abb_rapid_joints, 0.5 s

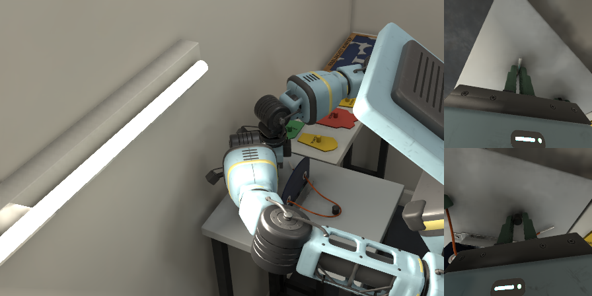R joints 134 12 -98 70 -79 88 -148, 599 -47 18, 0 0 -100, 43 -90 0, 20. L joints 138 18 -105 76 -75 83 -100, 602 95 12, 1 1 -100, 42 -91 0, 8. Torso joints 295. Base. Camera 123 891 969, 44 -65 -63, -86 -50 -9
T_ROB_R: MoveAbsJ [133.8,11.8,-97.7,70.3,-79.1,88.0,-148.1], vmax, fine, tool0;
T_ROB_R: g_MoveTo 20.0;
T_ROB_L: MoveAbsJ [137.9,18.1,-105.1,75.8,-75.3,83.0,-99.9], vmax, fine, tool0;
T_ROB_L: g_MoveTo 7.8;
Set_torso [294.8];
Set_base [0.0,0.0,0.0];

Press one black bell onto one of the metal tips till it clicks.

T_ROB_R: MoveAbsJ [135.4,12.1,-96.3,70.1,-77.6,89.8,-148.3], vmax, fine, tool0;
T_ROB_R: g_MoveTo 0.0;
T_ROB_L: MoveAbsJ [139.7,18.7,-103.8,76.9,-74.5,84.7,-101.4], vmax, fine, tool0;
T_ROB_L: g_MoveTo 0.0;
Set_base [0.0,-0.1,0.0];
